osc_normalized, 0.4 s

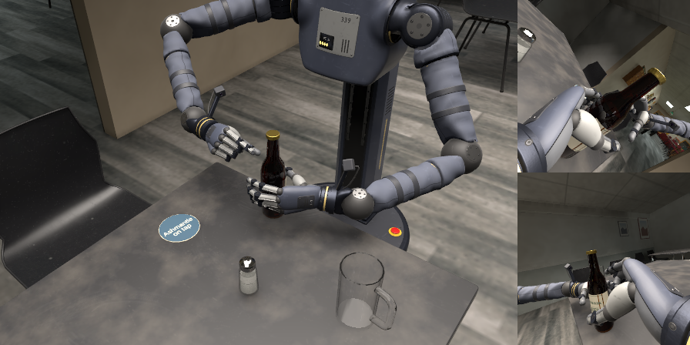R 504 14 139, -24 89 -39, 69 43 58, 62, tips 15 -6 124, 15 99 126, 6 44 75, -10 40 66, -22 39 60. L 523 73 102, -21 -98 0, -98 21 -6, 87, tips 14 4 124, 21 -98 125, 4 -98 125, -13 -98 122, -28 -99 105. Camera 1232 648 787, -61 -52 -59, -63 77 -3

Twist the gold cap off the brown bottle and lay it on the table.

[0.083, 0.025, -0.092, 0.093, 0.448, -0.080, -0.29, 0.000, 0.000, 0.000, 0.000, 0.000, 0.000, 0.000, 0.000, 0.000, 0.000, 0.000, 0.000, 0.000, 0.000, 0.000, 0.094, 0.320, 0.277, 0.074, 0.026, -0.125, -0.83, 0.000, 0.000, 0.000, 0.000, 0.000, 0.000, 0.000, 0.000, 0.000, 0.000, 0.000, 0.000, 0.000, 0.000, 0.000]
